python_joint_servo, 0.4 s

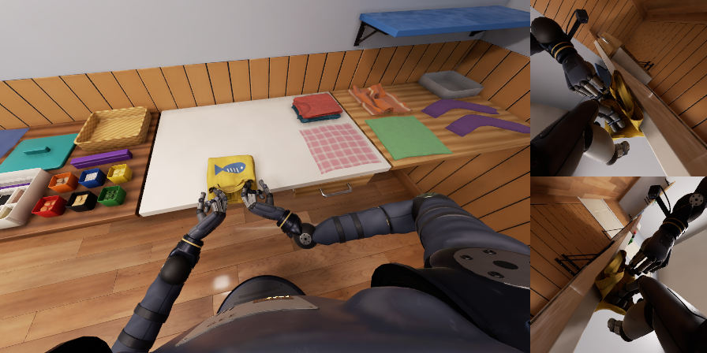R joints 40 46 -99 116 -85 -52 27, 452 -48 843, 98 6 20, -6 100 0, 25, tips 15 27 125, 23 67 126, 6 67 126, -10 40 65, -21 39 59. L joints -21 23 -23 119 -13 10 -72, 444 101 841, 98 5 20, -5 100 0, 24, tips 15 -27 124, 23 -66 126, 6 -66 125, -10 -40 65, -21 -39 57. Torso joints 630. Base. Head -11 53. Camera 123 -15 1332, 59 -12 -80, -20 -98 0
right.servo_j([0.692, 0.796, -1.731, 2.032, -1.482, -0.901, 0.474])
right.gripper.move(0.025)
right.move_thumb(0.015, 0.027, 0.125)
right.move_index(0.023, 0.067, 0.126)
right.move_middle(0.006, 0.067, 0.126)
right.move_ring(-0.010, 0.040, 0.065)
right.move_little(-0.021, 0.039, 0.059)
left.servo_j([-0.373, 0.409, -0.399, 2.078, -0.227, 0.182, -1.261])
left.gripper.move(0.024)
left.move_thumb(0.015, -0.027, 0.124)
left.move_index(0.023, -0.066, 0.126)
left.move_middle(0.006, -0.066, 0.125)
left.move_ring(-0.010, -0.040, 0.065)
left.move_little(-0.021, -0.039, 0.057)
torso.move(0.630)
base.move(0.000, 0.000, 0.000)
head.move(-0.199, 0.931)

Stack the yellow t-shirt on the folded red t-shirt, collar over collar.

right.servo_j([0.666, 0.824, -1.736, 2.098, -1.438, -0.899, 0.429])
right.gripper.move(0.031)
right.move_thumb(0.015, 0.023, 0.124)
right.move_index(0.023, 0.071, 0.125)
right.move_middle(0.006, 0.070, 0.126)
right.move_ring(-0.010, 0.040, 0.066)
right.move_little(-0.021, 0.039, 0.060)
left.servo_j([-0.435, 0.428, -0.394, 2.140, -0.223, 0.141, -1.250])
left.gripper.move(0.031)
left.move_thumb(0.015, -0.023, 0.125)
left.move_index(0.023, -0.069, 0.126)
left.move_middle(0.006, -0.070, 0.125)
left.move_ring(-0.010, -0.040, 0.066)
left.move_little(-0.021, -0.039, 0.059)
